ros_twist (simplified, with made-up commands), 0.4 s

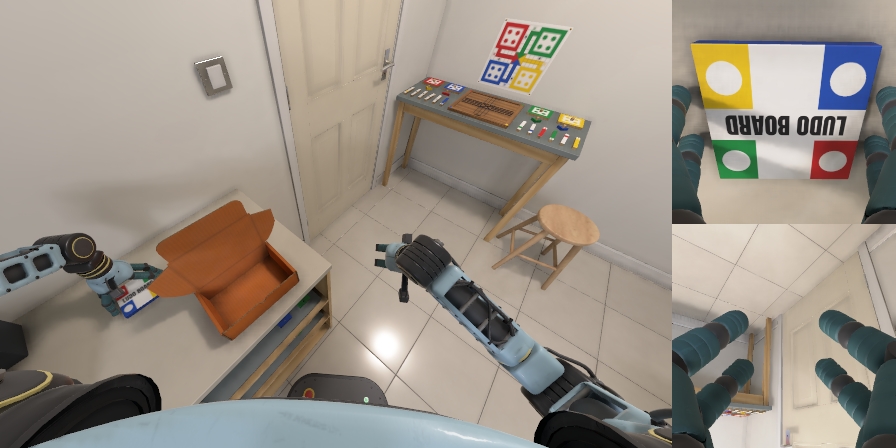R 437 -131 927, 53 -3 -85, 5 100 0, 43, tips 19 -30 131, 19 30 131, -19 30 131, -19 -30 131. L 337 596 818, -1 0 -100, -78 62 0, 112, tips 19 66 131, 19 -66 131, -19 -66 131, -19 66 131. Base. Head 4 52. Camera 128 8 1447, 62 4 -79, 7 -100 0

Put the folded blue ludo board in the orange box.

right_twist: {linear: {x: 0.000, y: 0.000, z: 0.000}, angular: {x: 0.00, y: 0.00, z: 0.00}}
right_gripper: {position: 0.043}
right_thumb: {thumb_x: 0.000, thumb_y: 0.000, thumb_z: 0.000}
right_index: {index_x: 0.000, index_y: 0.000, index_z: 0.000}
right_middle: {middle_x: 0.000, middle_y: 0.000, middle_z: 0.000}
right_ring: {ring_x: 0.000, ring_y: 0.000, ring_z: 0.000}
left_twist: {linear: {x: -0.001, y: 0.000, z: 0.000}, angular: {x: 0.00, y: 0.00, z: 0.00}}
left_gripper: {position: 0.109}
left_thumb: {thumb_x: 0.000, thumb_y: -0.012, thumb_z: -0.001}
left_index: {index_x: 0.000, index_y: 0.012, index_z: 0.001}
left_middle: {middle_x: 0.000, middle_y: 0.013, middle_z: 0.000}
left_ring: {ring_x: 0.000, ring_y: -0.012, ring_z: 0.001}
cmd_vel: {linear: {x: 0.000, y: 0.000}, angular: {z: 0.000}}
head: {pan: 0.00, tilt: 0.00}
